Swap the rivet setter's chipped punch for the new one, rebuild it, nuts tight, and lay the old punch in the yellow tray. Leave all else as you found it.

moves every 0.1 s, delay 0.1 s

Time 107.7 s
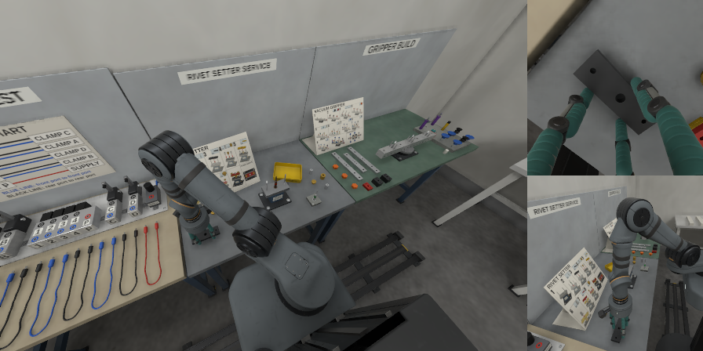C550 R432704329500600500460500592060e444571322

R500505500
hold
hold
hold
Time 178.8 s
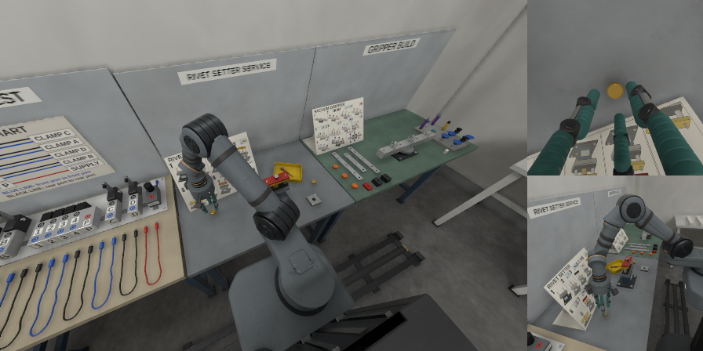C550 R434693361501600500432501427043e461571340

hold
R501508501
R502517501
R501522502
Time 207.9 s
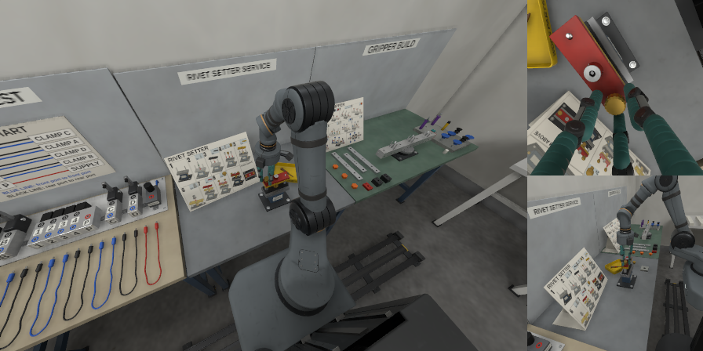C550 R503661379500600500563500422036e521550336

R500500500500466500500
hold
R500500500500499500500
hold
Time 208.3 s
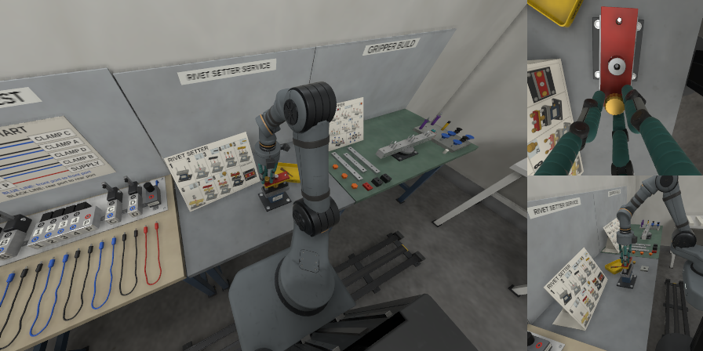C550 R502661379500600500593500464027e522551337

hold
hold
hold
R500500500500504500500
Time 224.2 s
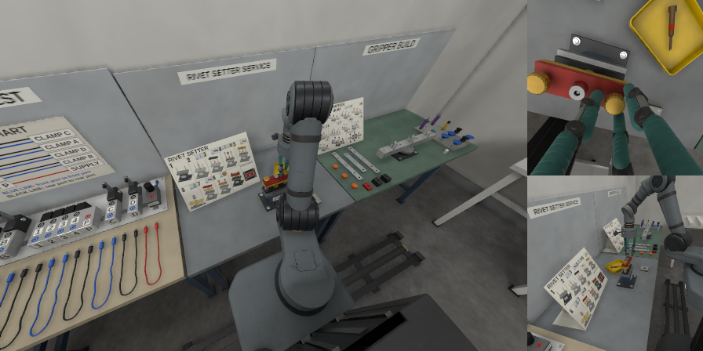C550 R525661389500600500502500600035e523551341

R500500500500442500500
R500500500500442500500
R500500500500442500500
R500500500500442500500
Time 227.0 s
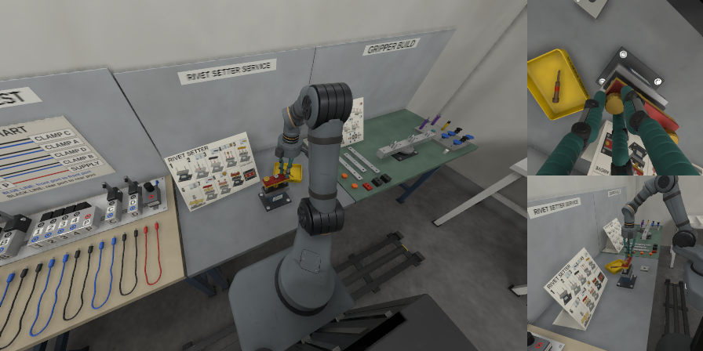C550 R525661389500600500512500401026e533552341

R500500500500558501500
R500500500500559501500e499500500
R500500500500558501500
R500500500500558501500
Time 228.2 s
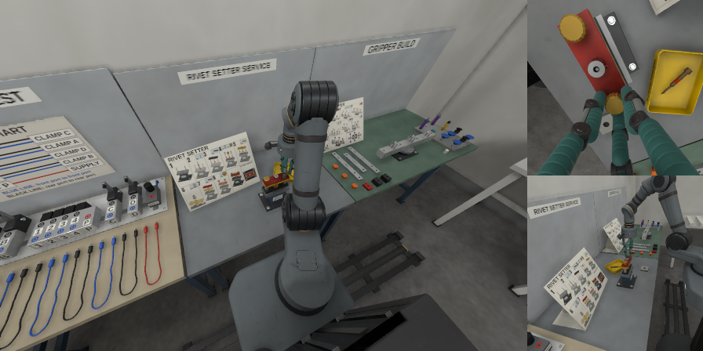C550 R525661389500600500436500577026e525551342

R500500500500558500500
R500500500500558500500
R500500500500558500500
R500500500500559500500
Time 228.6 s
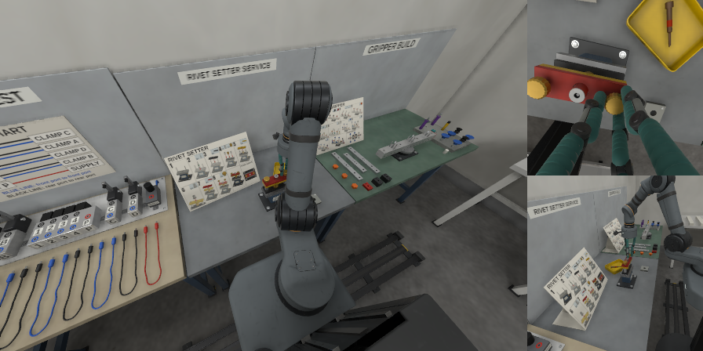C550 R525661389500600500531500595026e522551341

R500500500500559501500
R500500500500554501500
R500500500500533500500
R500499500500512500500e502499500
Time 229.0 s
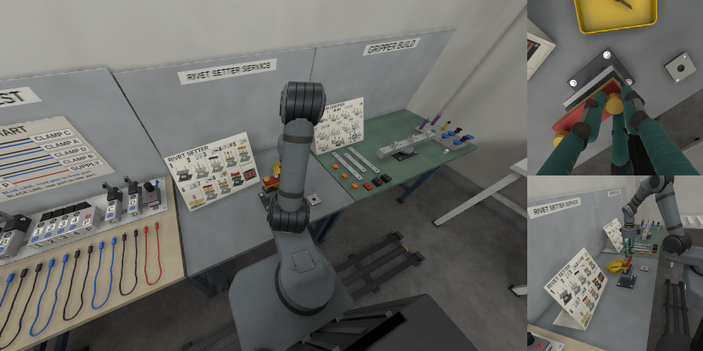C550 R525661389500600500593500538026e519551341

hold
hold
R500499500500499500510
R500499500500500500509
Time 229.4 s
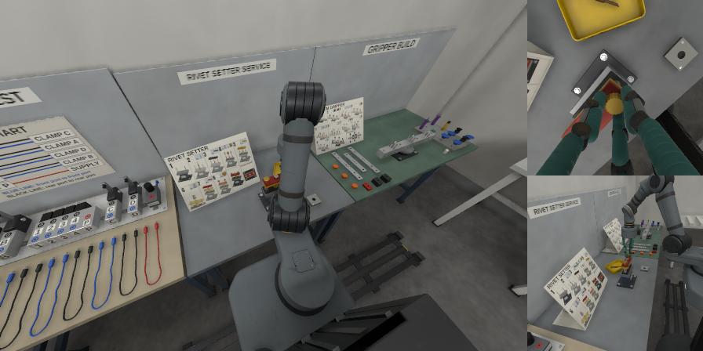C550 R525661388500600500596500528026e519551341

R500500500
hold
R500500500500495500500
R500500500500475500500
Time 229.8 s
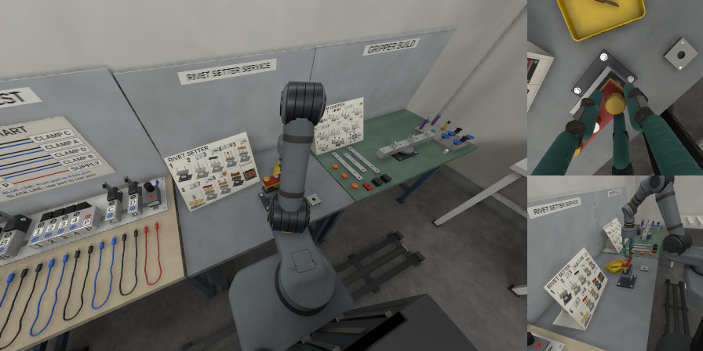C550 R525661389500600500596500528035e519551341

R500500500500453500500
R500500500500443500500
R500500500500442500500
R500500500500442500500
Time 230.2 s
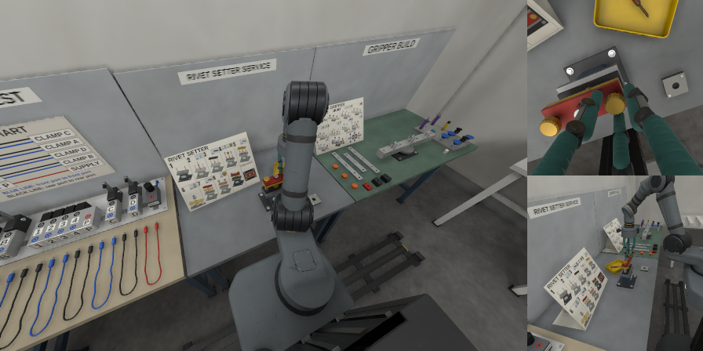C550 R525661389500600500564500577035e521551341

R500500500500442500500
R500500500500441500500
R500500500500442500500
R500500500500442500500
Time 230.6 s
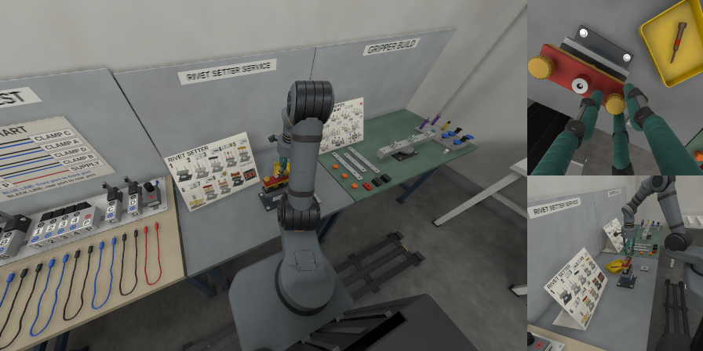C550 R525661389500600500480500598035e524551341

R500500500500442500500
R500500500500442500500
R500500500500441500500
R500500500500442500500
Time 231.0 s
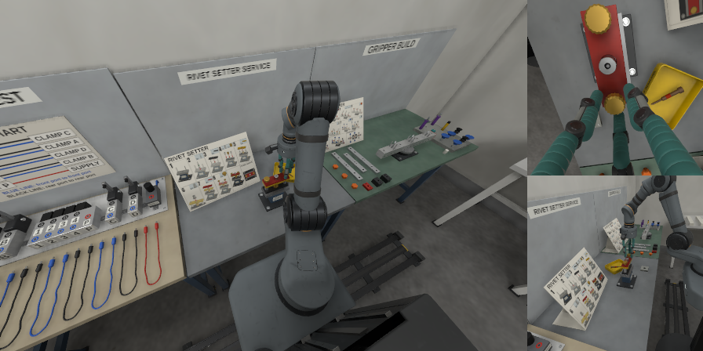C550 R525661389500600500411500546035e527551341

R500500500500442500500
R500500500500441500500
R500500500499442500500
R500500500499442500500
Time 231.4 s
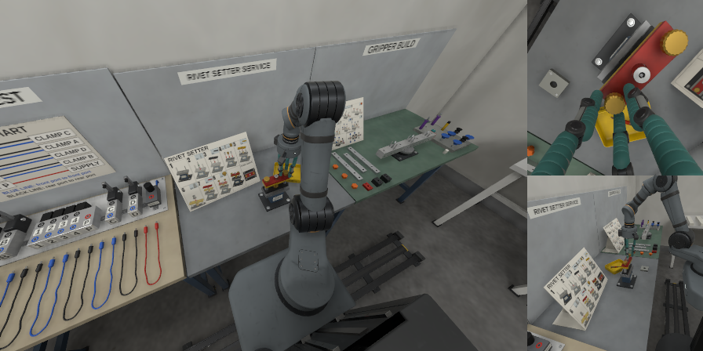C550 R525661389500600501409500460035e529551341

R500500500500441500500
R500500500500442500500
R500500500500442500500
R500500500500441500500
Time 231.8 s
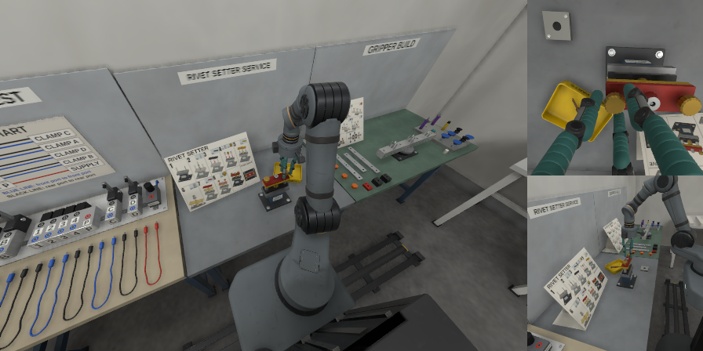C550 R525661389500600500474500404035e532552341

R500500500500442500500
R500500500500442500500
R500500500500446500482
R500500500501466500500
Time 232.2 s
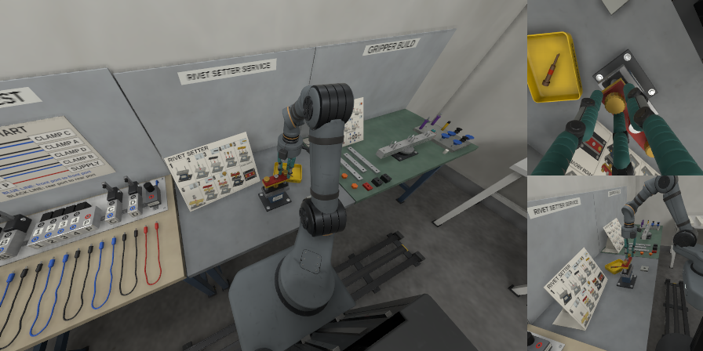C550 R525661389500600500559500419035e534552341

R500500500501488500500
hold
hold
hold
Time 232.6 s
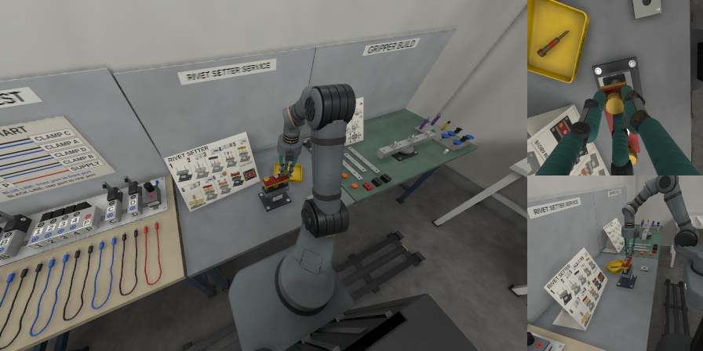C550 R525661388500600500580500441027e534553341

R500500500500504500500
R500500500500525500500
R500500500499547500500
R500500500499557501500
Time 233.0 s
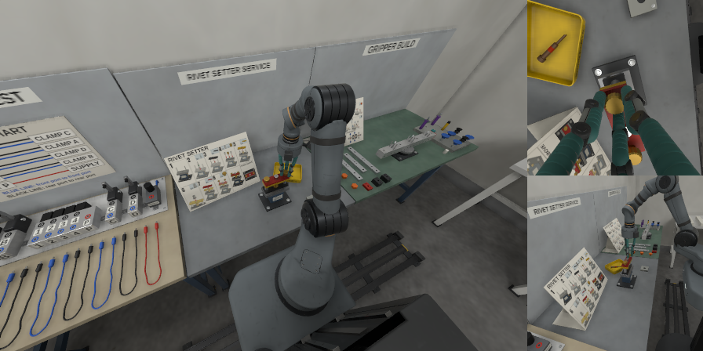C550 R525661388500600500570500428026e534552341

R500500500500558501500
R500500500500558501500e499500500
R500500500500559501500
R500500500500559501500
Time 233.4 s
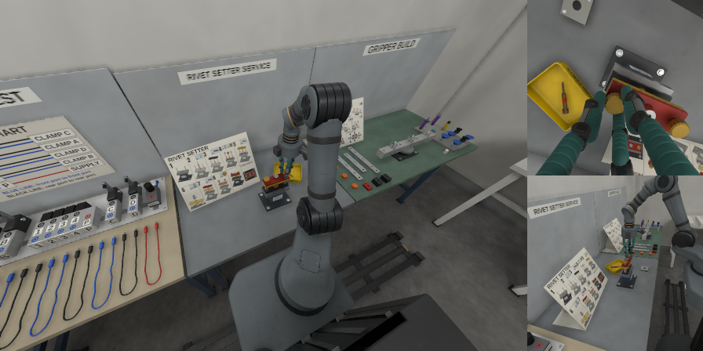C550 R526661388500600500489500401026e533552341

R500500500500559501500
R500500500500558501500
R500500500500558501500
R500500500501559501500
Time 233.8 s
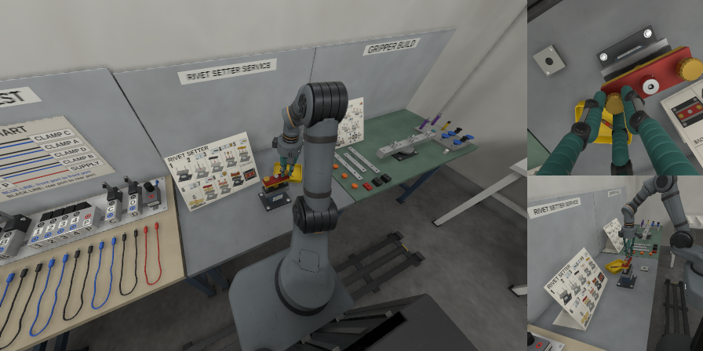C550 R525660388501600500416500446026e530551341

R500500500501559501500
R500500500500558501500
R500500500500558501500
R500500500500558500500
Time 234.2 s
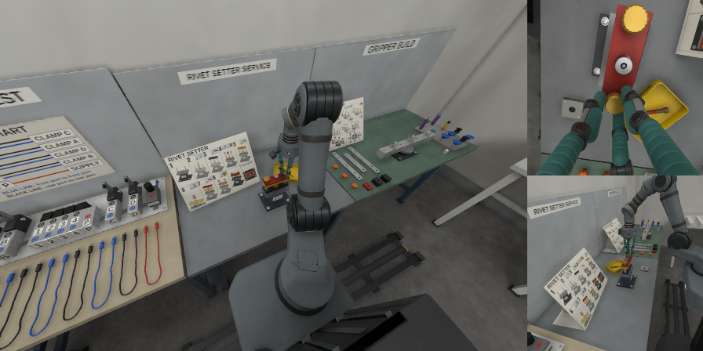C550 R525661389500600500405500532026e528551342

R500500500500559501500
R500500500500558501500
R500500500500558500500
R500500500500559500500
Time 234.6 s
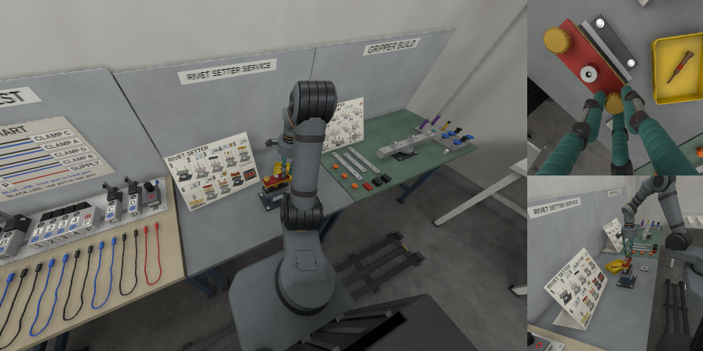C550 R525661388500600500465500594026e525551341

R500500500500558500500e497500500
R500500500500558500500
R500500500500559501500
R500500500500559501500
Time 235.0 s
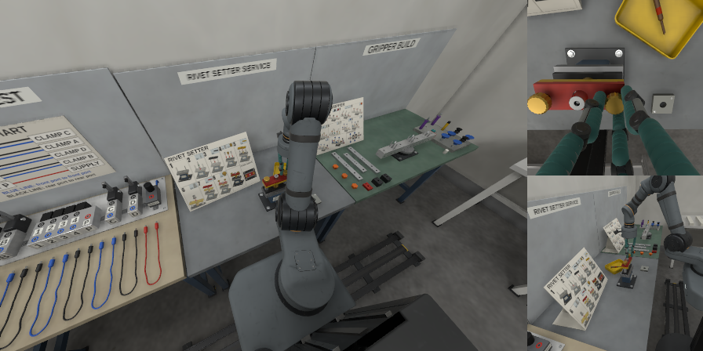C550 R525661389500600500551500586026e522551342

R500500500500554500510
R500500500500533500509
R500500500500512500500
hold
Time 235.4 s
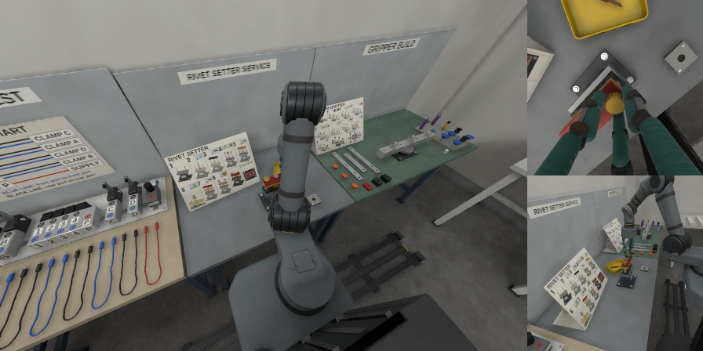C550 R525661388500600500595500532029e519551341

R500500500500496500500
R500500500500475500500
R500500500500452500500
R500500500500443500500
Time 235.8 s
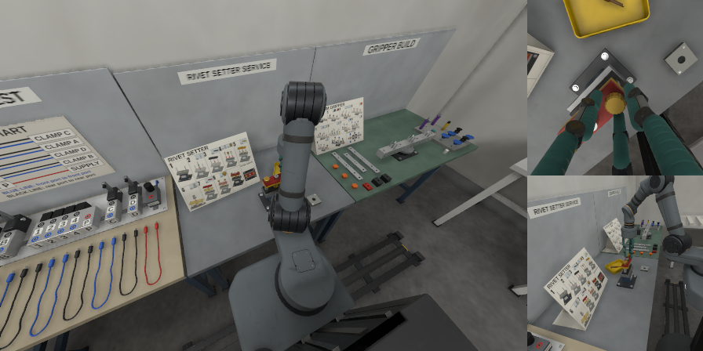C550 R525661389500600500591500542035e520551341

R500500500500442500500
R500500500500441500500
R500500500500441500500
R500500500500441500500
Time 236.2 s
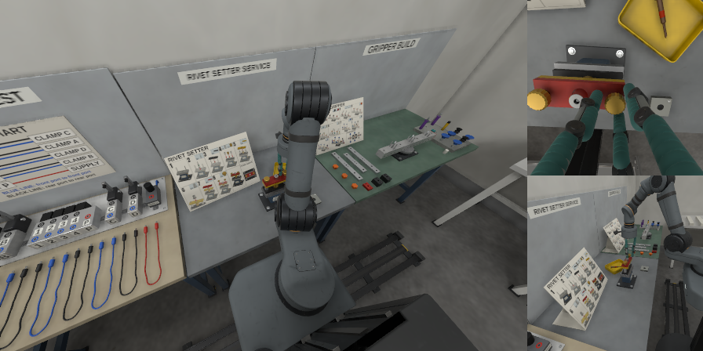C550 R525661389500600500525500597035e522551342

R500500500500442500500
R500500500500442500500
R500500500500442500500
R500500501500442500500
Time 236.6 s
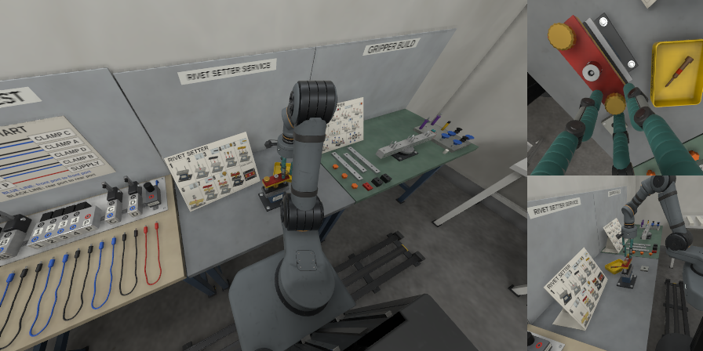C550 R525661388501600500440500580035e525551341

R500500501500442500500
R500500500500442500500
R500500500500442500500
R500500500499442500500
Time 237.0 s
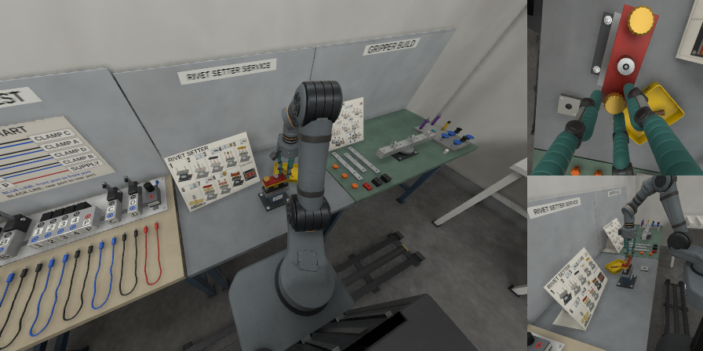C550 R525661389500600501400500503035e528551341

R500500500499442500500
R500500500500441500500
R500500500500441500500
R500500500500442500500
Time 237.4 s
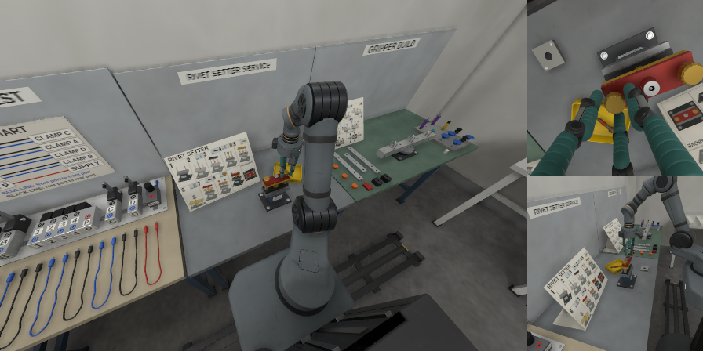C550 R525661389500600500435500424035e531551341

R500500500500442500500
R500500500500442500500
R500500500500442500500
R500500500500441500500
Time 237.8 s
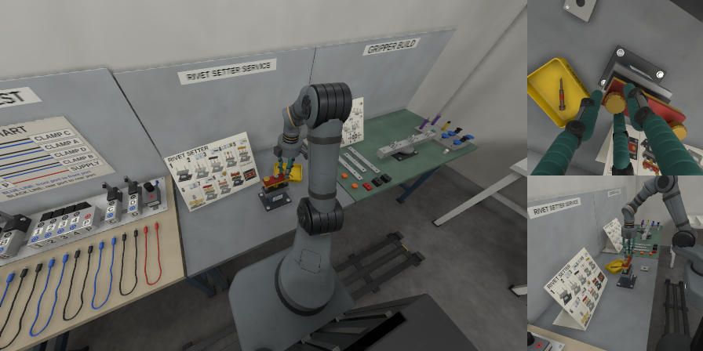C550 R525661389500600500507500400035e533552341

R500500500500446500482
R500500500500466500500
hold
hold
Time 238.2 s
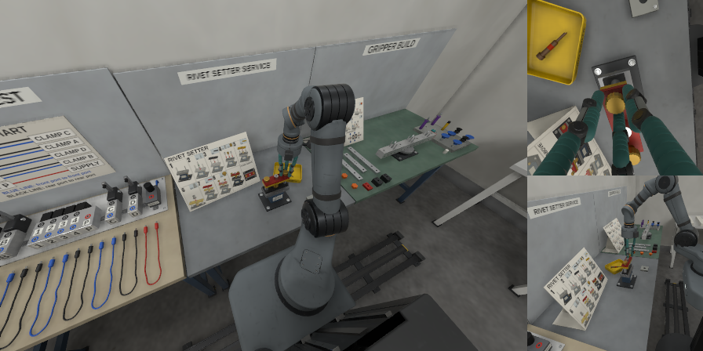C550 R525661389500600500578500437031e534553341

hold
hold
hold
hold
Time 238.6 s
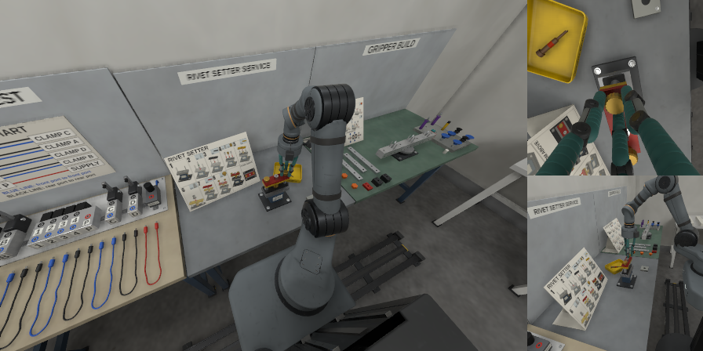C550 R525661389500600500580500440026e534553341

R500500500500524500500
R500500500500549500500
R500500500500558500500
R500500500500558500500
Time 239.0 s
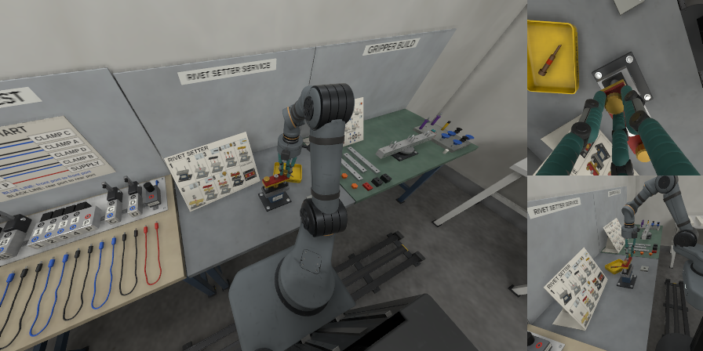C550 R525661388500600500553500415026e534552341

R500500500500558500500e499499500
R500500500500559500500
R500500500500559501500
R500500500500558501500
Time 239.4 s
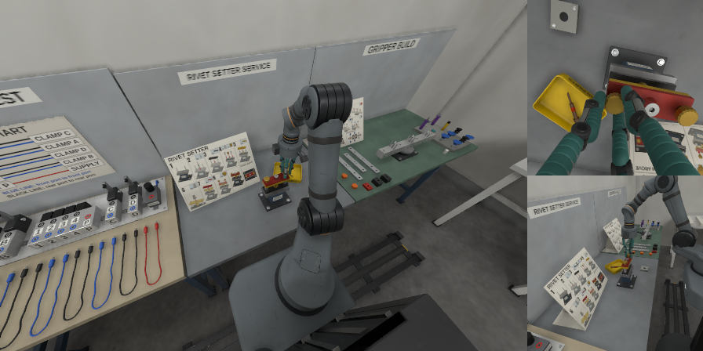C550 R525661389500600500467500405026e532552341

R500500500500559501500
R500500500500559501500
R500500500500558501500
R500500500500558501500
